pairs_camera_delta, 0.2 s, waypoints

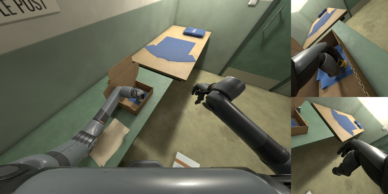R 295 3 568, 0 60 80, 14 -79 60, 50, tips 17 13 124, 27 80 125, 6 80 124, -16 80 121. L -42 25 817, 0 61 79, -52 68 -52, 22, tips 17 -27 123, 25 -65 125, 6 -65 125, -14 -58 121. Base. Head 0 52. Camera 686, 0 -61 -79

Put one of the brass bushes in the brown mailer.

R: position x=+0 y=+0 z=+0 grip=+1 thumb thumb_x=+0 thumb_y=+0 thumb_z=+0 index index_x=+0 index_y=+0 index_z=+0 middle middle_x=+0 middle_y=+0 middle_z=+0 ring ring_x=+0 ring_y=+0 ring_z=+0 | L: position x=+0 y=+0 z=+0 grip=-14 thumb thumb_x=+0 thumb_y=-1 thumb_z=+0 index index_x=+0 index_y=-1 index_z=+0 middle middle_x=+0 middle_y=+0 middle_z=+1 ring ring_x=-1 ring_y=-1 ring_z=+0 | base forward=+0 left=+0 turn_left=+0.0
